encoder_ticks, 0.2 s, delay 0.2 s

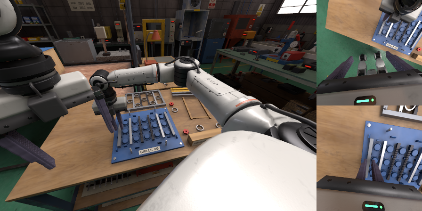R joints 93 29 -96 83 -87 85 82, 526 -150 911, 0 0 -100, -49 -87 0, 18. L joints 115 10 -86 93 115 -96 85, 372 -22 1093, 0 0 -100, 0 -100 0, 128. Torso joints 357. Base. Head -43 39. Camera 133 -58 1337, 57 -53 -63, -68 -73 0
3104,2383,951,2987,1060,3020,2986,18,3351,2157,1066,3105,3353,954,3020,128,357,0,0,2048,1557,2494

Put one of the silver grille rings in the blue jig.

3135,2522,968,3069,1070,3058,2816,54,3351,2157,1066,3106,3353,954,3020,128,357,0,0,2048,1557,2494
